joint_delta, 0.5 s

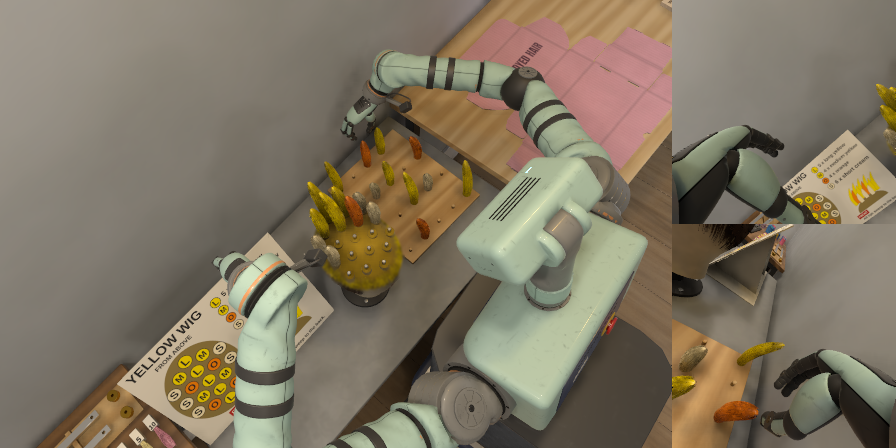R joints 68 55 -48 73 116 -73 -16, 626 -224 146, -1 0 -100, 51 86 0, 27, tips 13 19 104, 20 59 105, 6 60 105. L joints 131 92 -66 108 146 -124 92, 419 275 540, 0 0 -100, -100 0 0, 81, tips 13 10 103, 18 -89 104, 3 -90 105. Torso joints 190. Base. Camera 93 340 1302, 34 -26 -91, -78 -61 -12

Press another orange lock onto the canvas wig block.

R471485499492472533482501t499500500i500500500m500500500 B500500500
